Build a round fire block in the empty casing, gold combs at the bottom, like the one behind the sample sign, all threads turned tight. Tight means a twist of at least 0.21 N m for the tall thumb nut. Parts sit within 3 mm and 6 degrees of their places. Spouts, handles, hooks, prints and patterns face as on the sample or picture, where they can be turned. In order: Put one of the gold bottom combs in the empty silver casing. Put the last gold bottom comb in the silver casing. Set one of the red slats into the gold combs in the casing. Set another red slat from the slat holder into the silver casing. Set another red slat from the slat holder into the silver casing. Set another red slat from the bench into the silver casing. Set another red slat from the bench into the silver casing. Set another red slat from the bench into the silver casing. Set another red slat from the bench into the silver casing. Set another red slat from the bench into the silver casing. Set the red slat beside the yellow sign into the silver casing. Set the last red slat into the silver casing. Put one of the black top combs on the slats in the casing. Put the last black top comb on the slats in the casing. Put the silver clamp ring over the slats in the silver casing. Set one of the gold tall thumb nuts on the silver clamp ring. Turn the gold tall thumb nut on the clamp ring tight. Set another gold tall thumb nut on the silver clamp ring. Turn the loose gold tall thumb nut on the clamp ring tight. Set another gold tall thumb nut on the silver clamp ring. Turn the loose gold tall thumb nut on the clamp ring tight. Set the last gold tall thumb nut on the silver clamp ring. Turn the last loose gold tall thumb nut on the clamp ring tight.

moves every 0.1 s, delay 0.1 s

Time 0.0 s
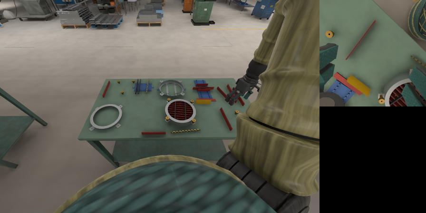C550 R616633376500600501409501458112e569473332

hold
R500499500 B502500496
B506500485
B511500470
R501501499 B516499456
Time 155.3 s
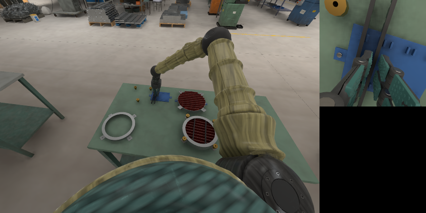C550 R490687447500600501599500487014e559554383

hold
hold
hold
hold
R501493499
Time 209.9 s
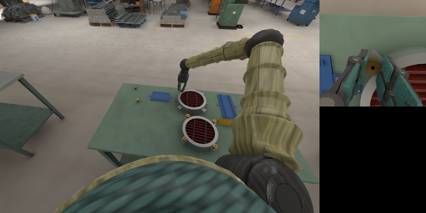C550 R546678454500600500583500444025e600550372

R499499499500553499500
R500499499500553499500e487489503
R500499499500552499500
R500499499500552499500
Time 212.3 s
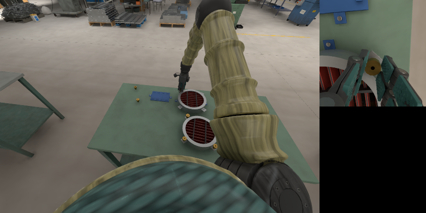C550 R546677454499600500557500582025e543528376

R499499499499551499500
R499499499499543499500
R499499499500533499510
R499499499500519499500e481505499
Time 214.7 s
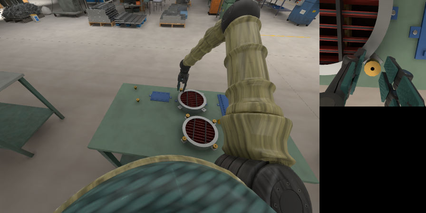C550 R546678454500600499404500526035e571533376

R499499500500448500500e527513498
R500499500500447500500
R501499499500447501500
R499500499500447501500
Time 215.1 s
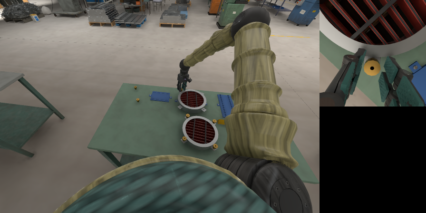C550 R546677454501600500420501440035e585539375

R499500499500447500500
R499499500500447500500e520514497
R500499500500447500500
R500499500500448501500
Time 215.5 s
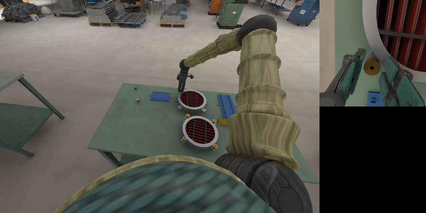C550 R546678454501600500479500402035e591543374

R499500499500448501500e517514497
R499500499500447500500
R499499499500447500500
R499499499500448500500e513512497
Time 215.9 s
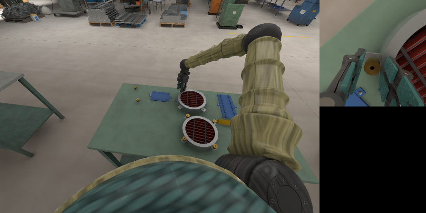C550 R546678454500600501556500417035e598548372

R500500500500449500500
R500500500500449501500
R499499499500450501500e510512498
R500499499500456500500
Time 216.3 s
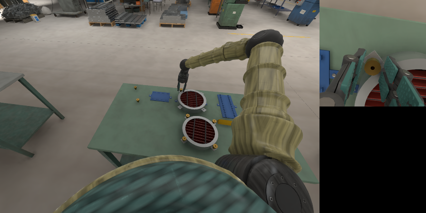C550 R546678454500600501598500482035e603553371

R500499500500464500500
R499499500500478500500
hold
hold
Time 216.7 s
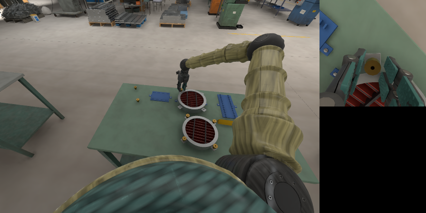C550 R546678454500600501594500534035e605556371

R500499499500500500465
hold
hold
hold
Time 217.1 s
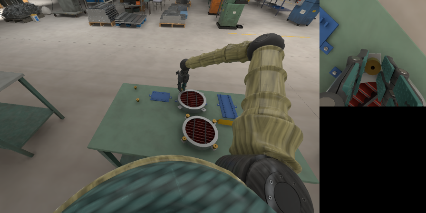C550 R546677454500600501594500535025e605556371

hold
hold
R499500499500513500500
R499500499500528500500e497497501
R499500499500539500500
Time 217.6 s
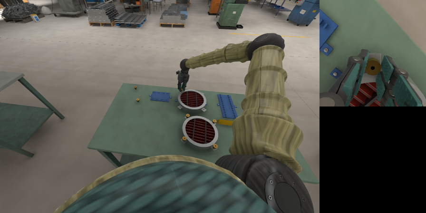C550 R546677454500600501598500522024e604555371

R499500499500547500500
R499500499500551500500e492491502
R499500499500551499500
R500500499500551499500e491491502
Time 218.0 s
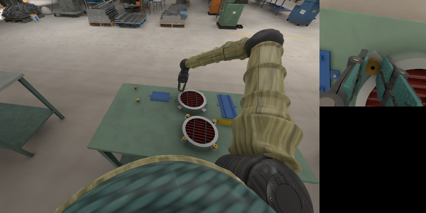C550 R546677454500600501592501462024e602552372

R499500499500552499500
R500500499500551499500
R499500499500551499500
R499500499500551499500e485489503
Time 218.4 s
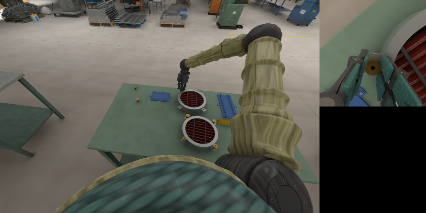C550 R546678455500600501529501404024e595546373

R499500499500551499500
R500500499500551500500
R499500499500551499500
R499500499499550499500e481489503
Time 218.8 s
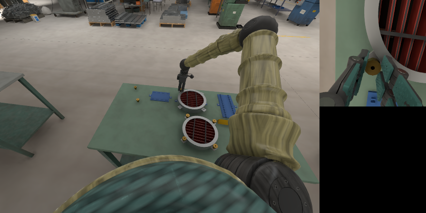C550 R546677455500600500462500407024e590542374

R499500499499551499500
R499500498500552500500
R499500498500551500500e478489503
R499500498499551499500
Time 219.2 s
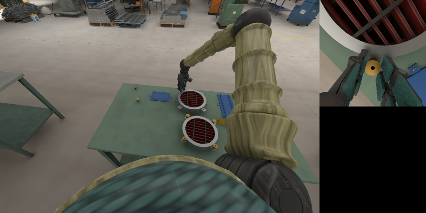C550 R546678455500600500408500461024e581537375

R499500498499551499500
R499500498500551499500e475491502
R499500498500551499500
R499500498499551499500
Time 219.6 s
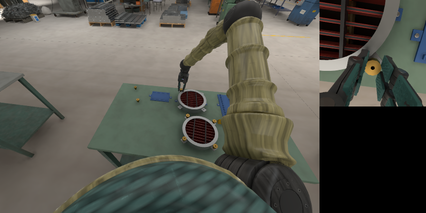C550 R546678455499600500411499546024e568531376

R499500498499550499500
R499500498499551499500
R499500498499551499500e470496501
R499500498499551499500
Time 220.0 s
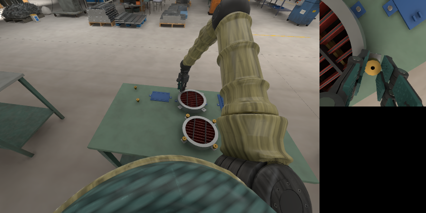C550 R546678455499600500459499591024e559529376

R499500498499550499500
R499500498499544499500
R499500499499535499500e479502501
R499500499499527499500
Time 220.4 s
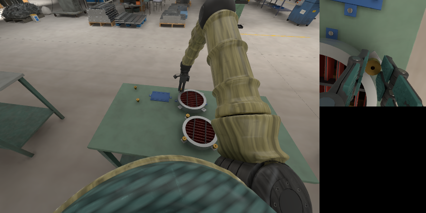C550 R546678455499600501537500593024e545528376

R499500499499522500500
R499500499499517500500
R499500499499514500500
R499500498500513500500
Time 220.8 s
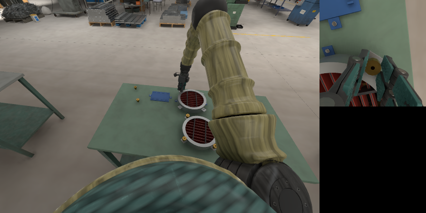C550 R546678455499600501564500577024e540529376

R499500499500512500500
R499500499499512500500
R499500499499512500500
R499500499500513500500
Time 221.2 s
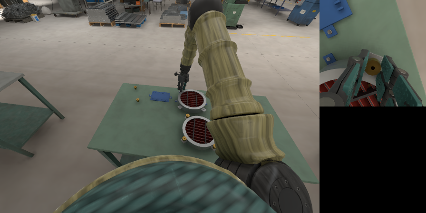C550 R546678455499600501577500564024e537529376

R499500499500513500500
R500499499500500500500
hold
hold
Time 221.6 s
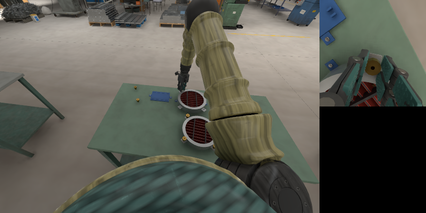C550 R546678454499600501582500557024e536529376

hold
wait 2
R499499500500501500500
R499499500500503500500
R499499500500504500500
